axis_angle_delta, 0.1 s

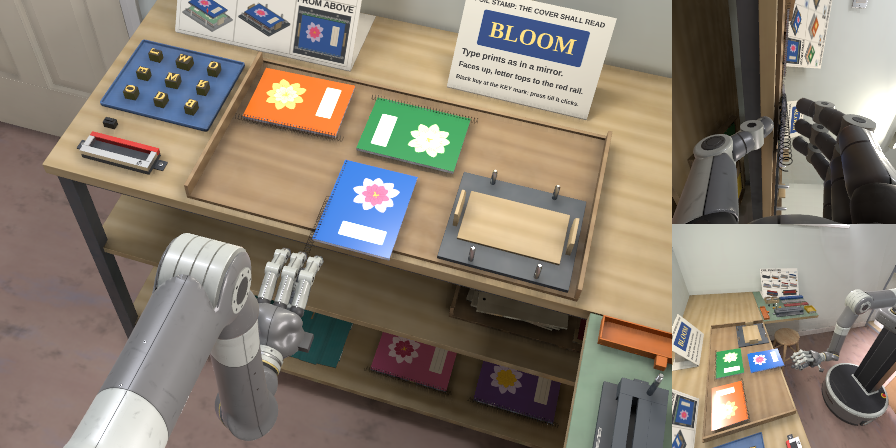R 735 -6 20, 100 3 0, 0 1 100, 28, tips 0 -27 175, 30 24 178, 0 25 178, -30 25 178. Base. Camera -32 -344 1303, 56 19 -81, 32 -95 -1

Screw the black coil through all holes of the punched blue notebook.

position: 0.0 0.1 0.0; rotation: -1.00 -0.01 -0.02 26.4; gripper: 2.8; thumb: 0.0 0.0 0.0; index: 0.0 0.0 0.0; middle: 0.0 0.0 0.0; ring: 0.0 -0.1 0.0
base: 0.0 0.0 0.0
